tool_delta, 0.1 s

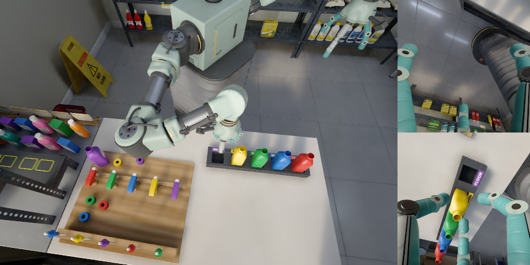R 86 655 323, 1 100 -1, 29 1 96, 49, tips 0 -33 146, 28 17 146, -28 16 146. L 494 463 622, 0 100 0, -69 0 -72, 142, tips 0 82 147, 71 -41 147, -71 -41 147. Base. Camera 879, -1 88 48, 100 1 0

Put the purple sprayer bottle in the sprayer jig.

R587474502500501495501t500500500i500500500m500500500 L500502500500500500500 B500500500
